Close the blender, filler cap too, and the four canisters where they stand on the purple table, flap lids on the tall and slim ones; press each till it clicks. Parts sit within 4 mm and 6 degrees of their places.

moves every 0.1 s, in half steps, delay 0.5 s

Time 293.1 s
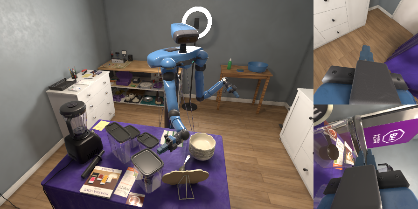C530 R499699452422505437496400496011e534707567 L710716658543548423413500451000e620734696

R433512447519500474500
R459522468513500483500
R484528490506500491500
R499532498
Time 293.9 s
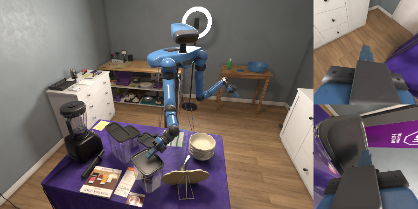C530 R481699438428542445467409474000e524684550 L710716658543548423413500451000e620734696

R499544498
R499528498
R499508498
R499488498
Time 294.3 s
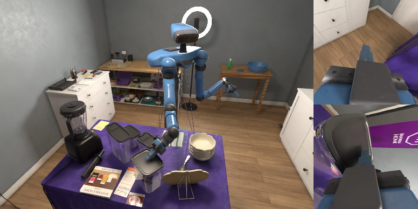C530 R481701438428540443468408476000e524684550 L710716659543548423413500451000e620734696

R498472499
R500472500
hold
hold
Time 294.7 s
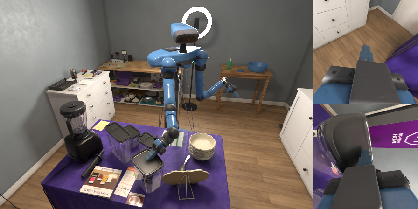C530 R481701438428541444468409475000e524684550 L710716659543548423413500451000e620734696

R500500500
hold
hold
R501468513500500500510
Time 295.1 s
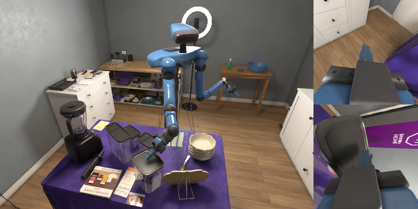C530 R481697437428542444467409474000e524683549 L710716658543548423413500451000e620734696

R503440526500500500516
R510438546
R514448564500500500528
R514452572
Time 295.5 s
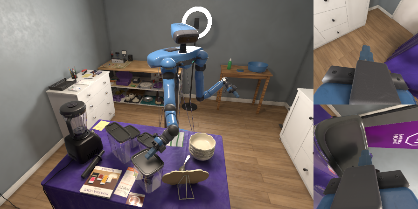C530 R481697437428542445467409473000e524683549 L710716658543548423413500451000e620734696

R514452572500500500521
R516452573
R515456568
R509474542
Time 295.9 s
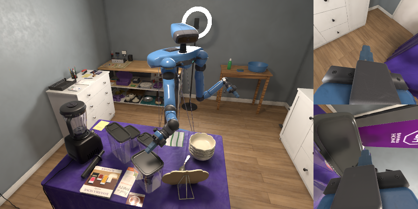C530 R483684447429543444467410473019e525691554 L710716658543548423413500451000e620734696

hold
R498502499
R498502499
L500500500500500500540
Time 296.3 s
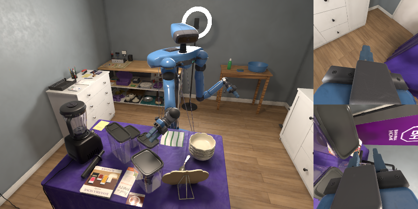C530 R486674463429543444467410473040e526698559 L710716658543548423413500451000e620734696

hold
hold
hold
hold
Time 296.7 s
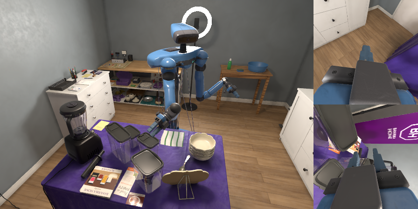C530 R487673464429543444467410473040e527699559 L710716658543548423413500451000e620734696

hold
hold
hold
hold
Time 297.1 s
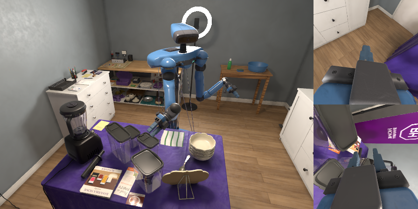C530 R487673465429543444467410474040e527699559 L710716658543548423413500451006e620734696

hold
hold
hold
hold
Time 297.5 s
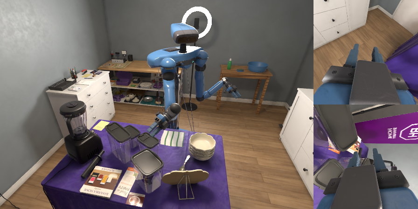C530 R487673464429543444467410473040e527699559 L710716658543548423413500451040e620734696

hold
hold
hold
hold
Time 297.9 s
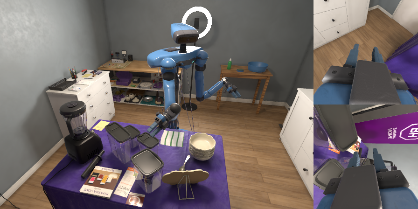C530 R487673464429543444467410473040e527699559 L710716658543548423413500451040e620734696

hold
hold
hold
hold
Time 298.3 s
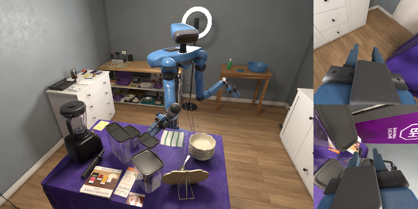C530 R487673464429543444467410473040e527699559 L710716658543548423413500451040e620734696

done
